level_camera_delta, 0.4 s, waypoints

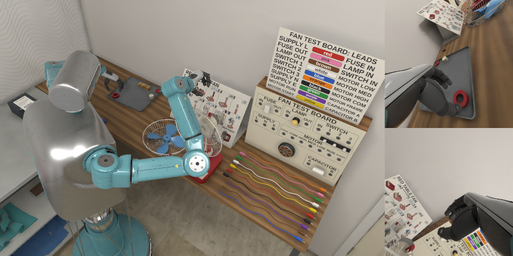R 63 811 1032, 44 85 29, 39 -47 79, 34, tips 15 23 125, 21 71 125, 4 71 126. L -455 1221 1533, 0 100 0, -100 0 -8, 53, tips 15 -13 124, 21 -81 126, 4 -81 125. Base. Camera 1281, 2 71 70, 100 -2 0

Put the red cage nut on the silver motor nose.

R500500500500500500501t500500500 L500540499500500500499t499499501i500500500m500501500 B500500500
